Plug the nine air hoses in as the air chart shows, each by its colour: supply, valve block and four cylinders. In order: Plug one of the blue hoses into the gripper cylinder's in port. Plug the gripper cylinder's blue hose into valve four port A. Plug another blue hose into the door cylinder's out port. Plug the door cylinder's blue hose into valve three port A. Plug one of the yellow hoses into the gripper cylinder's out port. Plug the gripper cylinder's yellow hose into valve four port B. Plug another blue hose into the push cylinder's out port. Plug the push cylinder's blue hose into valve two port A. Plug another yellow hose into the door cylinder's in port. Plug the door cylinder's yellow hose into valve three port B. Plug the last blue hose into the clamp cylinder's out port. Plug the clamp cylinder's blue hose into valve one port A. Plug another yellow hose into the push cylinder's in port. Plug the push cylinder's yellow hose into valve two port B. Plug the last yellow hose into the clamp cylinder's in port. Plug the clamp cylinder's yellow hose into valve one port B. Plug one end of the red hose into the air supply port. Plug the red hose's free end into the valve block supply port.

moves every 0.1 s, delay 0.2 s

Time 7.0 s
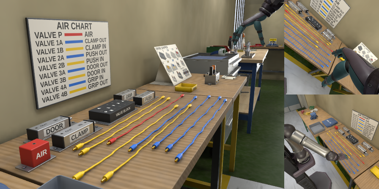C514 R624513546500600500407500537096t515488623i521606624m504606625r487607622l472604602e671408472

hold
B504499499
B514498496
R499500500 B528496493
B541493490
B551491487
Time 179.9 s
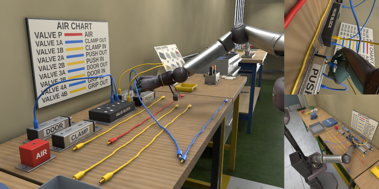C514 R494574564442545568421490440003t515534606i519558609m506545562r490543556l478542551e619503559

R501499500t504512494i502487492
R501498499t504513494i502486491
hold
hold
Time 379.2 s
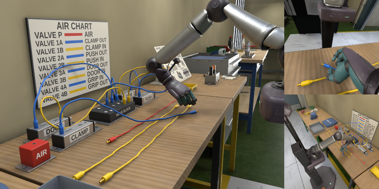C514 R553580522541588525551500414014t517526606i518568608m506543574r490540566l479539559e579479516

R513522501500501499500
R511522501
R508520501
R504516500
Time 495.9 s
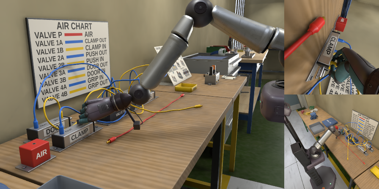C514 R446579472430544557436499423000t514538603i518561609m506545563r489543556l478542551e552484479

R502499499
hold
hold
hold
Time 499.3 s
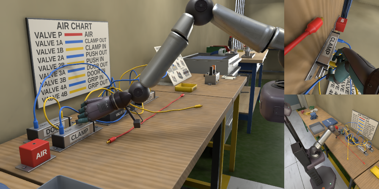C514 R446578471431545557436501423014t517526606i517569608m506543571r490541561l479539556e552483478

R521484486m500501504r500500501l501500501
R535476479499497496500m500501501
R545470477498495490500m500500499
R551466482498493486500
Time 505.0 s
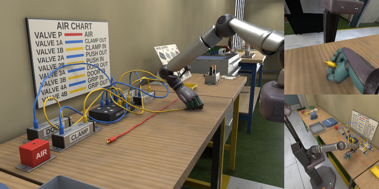C514 R568592546544587520540500409015t517526607i517568608m506544574r490541566l479539559e594495533

hold
R500501500
R500502500
hold
hold
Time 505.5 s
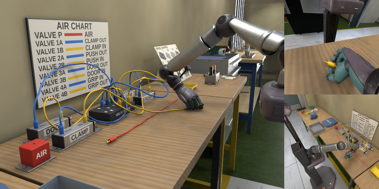C514 R568592546544587520540500409015t517526607i517568608m506544574r490541566l479539559e594495533

Rt500505500i500495500
hold
Ri501495500
Ri501495500
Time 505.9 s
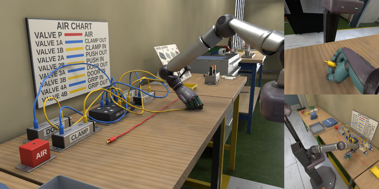C514 R568592546544587520540500409011t518529607i518566608m506544574r490541566l479539559e594495533

Ri500495500
Rt499502500i500495500
Rt500503500i499500500
Rt500501500i500499500
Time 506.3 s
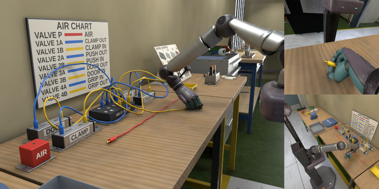C514 R568592547544588520540500409006t518531607i518561608m506544574r490541566l479539559e594495533

Rt500505497i501494497m500500499r500500499l500500499
Rt501511494i503488493m500500497r500500497l500500497
R501501499t501515491i503484490m500500497
Ri502486492m500500497r500500497l501501497
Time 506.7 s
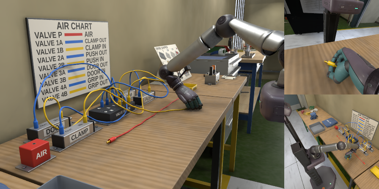C514 R568592547544588520540500409004t518533606i518559608m506544573r490541566l479539559e594495533

Rt501516492i501485492m500500497r500500497
R501500499m500500497l501501498
R501498499m500500497r500501497l500500498
R502487499t502515492m500500497l500500498
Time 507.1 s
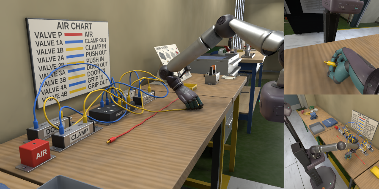C514 R568592547544587520540500409001t518534605i520558607m506544569r490541562l479540555e594495533

R502473498
R500456495500501501500t502511495i501488494m500500497r500501497l500501498
R498447493499501503500t502507497i501493497
R496450491497503510500t501506497m500501498l500501498
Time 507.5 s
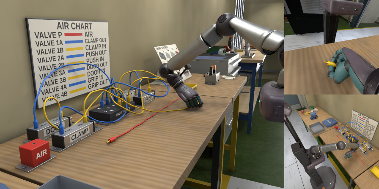C514 R568589546544587520541500409001t517534606i519558607m506544565r490541559l479540553e595492532

R495459491495505516500t501507496r500501499
R494467490494506521500t501509495i501490494
R492471489493506522500t501511494i501489493e540478499
R490473488493507523500t502513493i503487492
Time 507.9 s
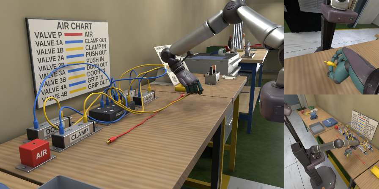C514 R566572544536592516538502407003t518534606i519558608m506545563r490542556l478542551e602479529

R490474488493507523500t502514493i503486492
R490474488493507523500t502516491i503485491
R490474487493506523500
R489475487493506523500
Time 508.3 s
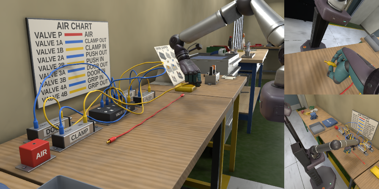C514 R562563539510599507529503404002t518534606i518558607m506545563r490543556l478542551e616472528

R489476487493507523500t502514493i502486492
R488477486493507523500i502486491
R487478485494507523500t502515492i502485491
R482479482496508522500
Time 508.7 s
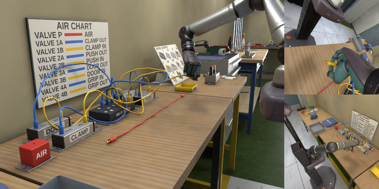C514 R556553534479598498520502402002t518534606i519558607m506545563r490543556l478542551e632467526

R477480479498510521500
R471482474500513521500
R467485472501515520500
R465487470502515520500
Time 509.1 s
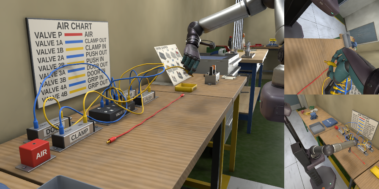C514 R548545528454589498509502400002t518534606i519558607m506545563r490543556l478542551e642465523

R464489470502515519500
R464490470502515520500
R463491470502516520500
R463491470502516520500
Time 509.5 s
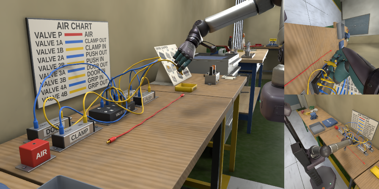C514 R536541520437577508492504400002t518534606i519558607m506545563r490543556l478542551e646464522

R462492470503516519500
R460497472503517517500
R459502475503518515500
R458509479503520510500
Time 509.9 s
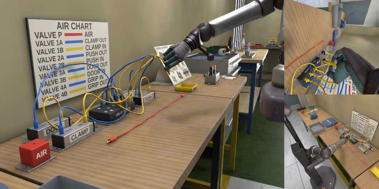C514 R522537510424561524472503404002t518534606i519558607m506545563r490543556l478542551e648468524

R458514482503522506500
R458518485503524504500e431504504
R459520486503525503500e425509501
R459522488503525503500e421514497
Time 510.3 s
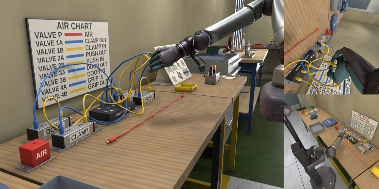C514 R507539504425549544450501414002t518534606i519558607m506545563r490543556l478542551e634472530

R459522489503525503500
R459524491502524503500
R460526494502523502500e424527482
R460531504502519502500e435535485
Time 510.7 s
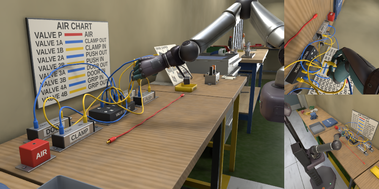C514 R493546501440545566426501433002t519534606i519558607m506545563r490543556l478542551e608476529

R461537513502515501500e448539489
R465540523501510501500e463540494
R471539527501506500500e476537498
R479531525
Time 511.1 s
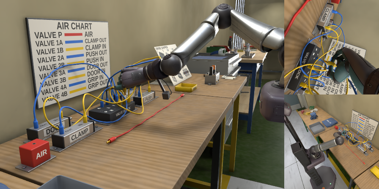C514 R479557503457543580412500453002t519534606i519558607m506545563r490543556l478542551e585487525

R485523519500501500500
R492512511
Rt502511494i502488493
Rt501507497i500493496m500501499r500501499
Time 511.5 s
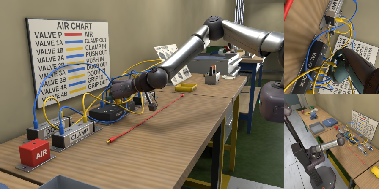C514 R471568512462543582409501458002t519534606i519558607m506545563r490543556l478542551e578498524

Rt501506498
hold
Rm500500501
hold
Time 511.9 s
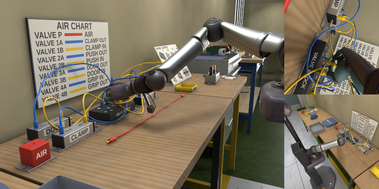C514 R470570513462543582409500458003t519534606i518558608m506546562r490543555l478542551e578499524

hold
hold
hold
hold
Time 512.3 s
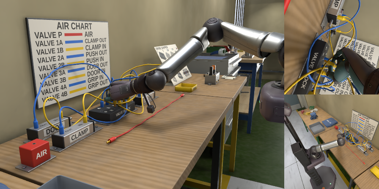C514 R470570513462543582409500458004t520533607i518558607m506546563r490544555l478542551e578499524

hold
hold
hold
hold
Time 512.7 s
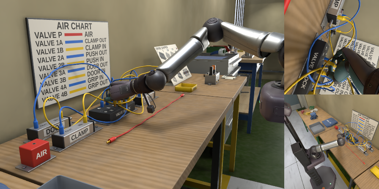C514 R470570513462543582409500458004t520533607i518558607m506546563r490544555l478542551e578499524

hold
hold
R500501500502500499500
R500503501505500496500
R499504502507500494500t499507496
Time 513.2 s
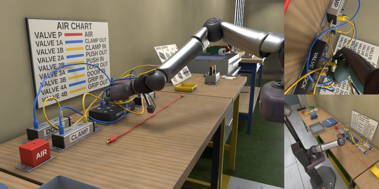C514 R470570513462543582409500458004t520533607i518558607m506546563r490544555l478542551e578499524

R499504502506500494500
R500505502
R501504500
R501504500
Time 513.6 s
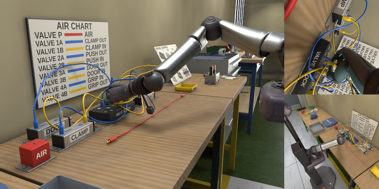C514 R469571513465539585410509458003t519533606i518558607m506546563r490544555l478542551e575497522

R501502500
R501502500
R501502500
R501502500
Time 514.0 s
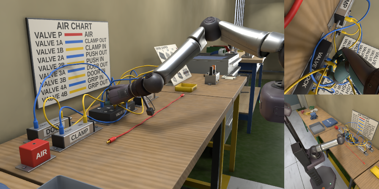C514 R469573513465539585410510458003t519533606i518558607m506546563r490544555l478542551e574498521

R501503500e499508502
R501504500e499508502
R501505501t500508496i502492496
R501506501t500510495i502490495r499500500
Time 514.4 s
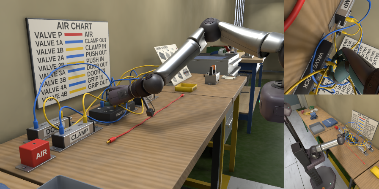C514 R469574513465539585410510458003t519534606i518558607m506546563r490544555l478542551e574499521

R501499500t501512494i503488494
R502498500t501512494i502487493
hold
Ri495487492
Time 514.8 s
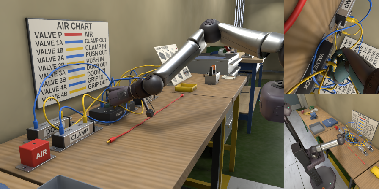C514 R468574513465539585410510458003t518534605i524558608m506546563r489543555l478542551e574500521

Ri493488492
hold
Rt502512494i497486491
Rt502512495i503486492
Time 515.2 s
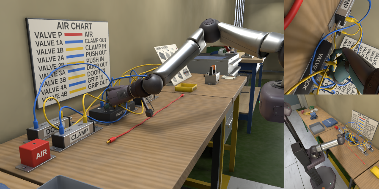C514 R469574513465539585409509459002t517535605i518559609m506546563r489543556l478542551e574499521

Rt501507498i502490495m500500499
hold
hold
hold
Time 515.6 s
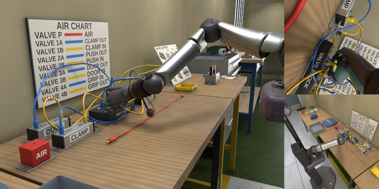C514 R469574513465539585410510458003t517535605i518559609m506546562r489543556l478542551e574499522

hold
Rt501509496m500500501
Ri502491495
Ri502490495
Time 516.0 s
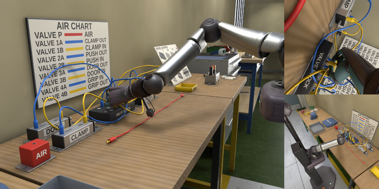C514 R469574514465539585410510458002t517534606i518557608m506546562r489543555l478542551e574499521

Rt501511494i502489493
R502498500t502514493i502486492
R504495500t502514492
R505493500t502514493
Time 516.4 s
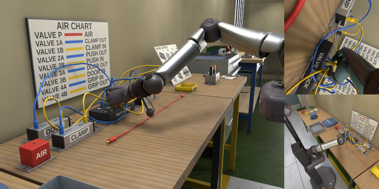C514 R469574514465539585410510458002t517535606i518557608m506546562r489543555l478542551e574499521

R505493500t502515492i502485490
R504494501t501508496i501493496
Rt501509496i501492496
Rt501510495i502491494
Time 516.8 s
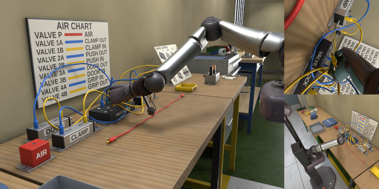C514 R470572514465539585410510458000t518540603i520551605m506546563r489543555l478542551e575498522

Rt501506498i501493497m500500499
Rt501505498i501495497
Rt500506498i500494497
Rt501508496i500492495
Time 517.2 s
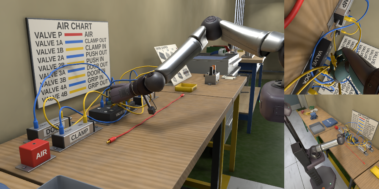C514 R470572514465539585410510458000t518541605i521550607m506546562r489543556l478542551e575497522

Rt502510495i502490494m500500501
Rt502512493i502488492
Rt503513492i503487491
Rt503515491i503485490
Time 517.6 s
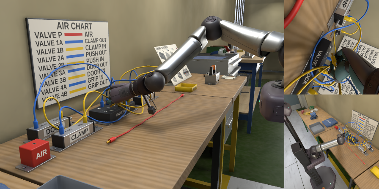C514 R470572514465539585410510458000t517541605i519551607m506545562r489543555l478542551e575497522

hold
Ri503485489
Rt503516490
hold
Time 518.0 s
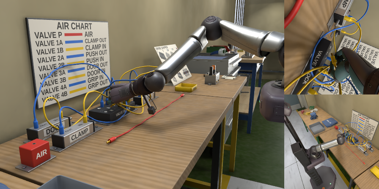C514 R470572514465539585410510458000t517541605i520550608m506546563r489543556l478542551e575497522

R504496495
R508492489
R508492488
hold
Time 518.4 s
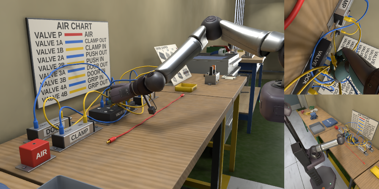C514 R471571513465539585410510458000t517541605i520550608m506546563r489543556l478542551e575497522

hold
hold
hold
R507495493
R513492485
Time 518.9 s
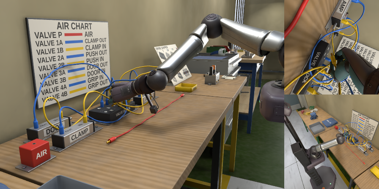C514 R472570510465539585410510458000t517541605i520550608m506546563r489543556l478542551e575495521

R523490478498497499500e509488502
R531491477495494498500e519486509
R537493481491489497500e532484516
R538495485488485497500e542484521
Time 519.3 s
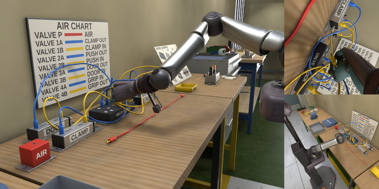C514 R477568505464540584411510456000t517541605i520550608m506546563r489543556l478542551e578491522

R538498489487483496500e549486523
R538500491486482495500e553490523
R539501495486482495500
R539501498486482495500
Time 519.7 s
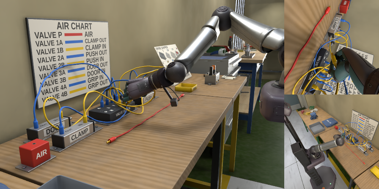C514 R490567499452552570420506440000t517541605i520550608m506546563r489543556l478542551e594486529

R538501502488483491500
R535502505491483488500
R533503508493483485500
R532503511493484484500
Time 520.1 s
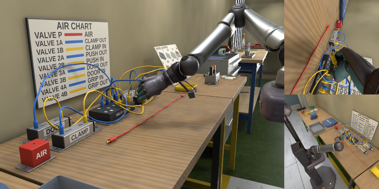C514 R501568497444564552433501426000t517541605i520550608m506546563r489543556l478542551e609483533

R531502514494484484500
R530502515494484484500
R530503516494484483500
R530503516494484483500
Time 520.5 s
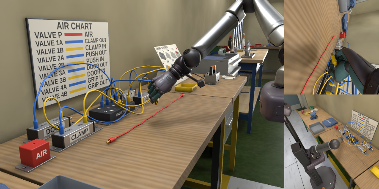C514 R512570500448578535450506414000t517541605i520550608m506546563r489543556l478542551e615468526

R530503515494484483500
R530503516494484483500e487493490
R530503516494484483500e485498494
R529503516494484483500
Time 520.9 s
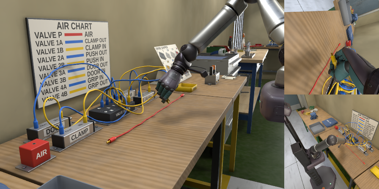C514 R524571505460590518471507404000t517541605i520550608m506546563r489543556l478542551e612460518

R528504517494484484500
R528505518495484484500
R526506520497484483500
R524507521500485482500
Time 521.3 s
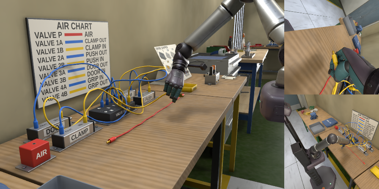C514 R534573509474596506489504401000t517541605i520550608m506546563r489543556l478542551e609461518

R522507521503485481500
R521507522505486481500
R519508523505486482500
R518508524505486482500
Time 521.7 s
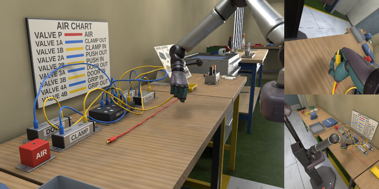C514 R543575516494600501508502400000t517541605i520550608m506546563r489543556l478542551e602465519

R518509525506485482500
R518508524506485481500
R518509524506485481500
R518509524506486482500
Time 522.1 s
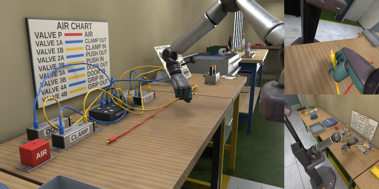C514 R551578524514599508526504403000t517541605i520550608m506546563r489543556l478542551e593470519

R517511524506486482500
R517513523505486483500
R517517524504490488500
R517519525
